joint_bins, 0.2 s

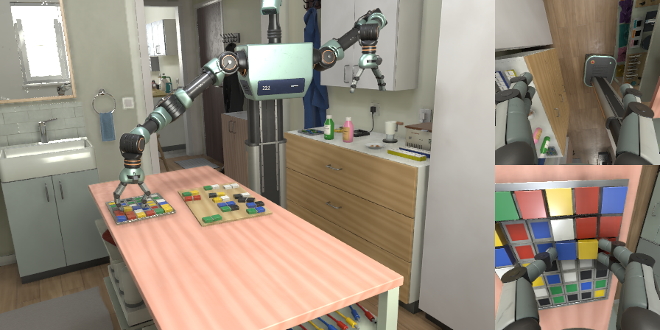R joints 9 56 53 52 -74 52, 382 -710 32, 2 -12 -99, 16 -98 12, 60, tips 0 -39 146, 12 38 147, -12 38 147. L joints 13 121 139 -60 77 -48, 314 325 392, 0 0 -100, 0 -100 0, 126, tips 0 75 145, 12 -74 147, -12 -74 147. Torso joints 820. Base. Camera 1909 -719 564, -92 28 -26, 30 95 -4

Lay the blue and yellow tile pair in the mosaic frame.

124 132 134 132 127 131 133 128 124 128 128 131 128 128 131 128 128 127 128 128 129 128 255 128 128 128 128 128 128 128 128 128 128 128 128 128
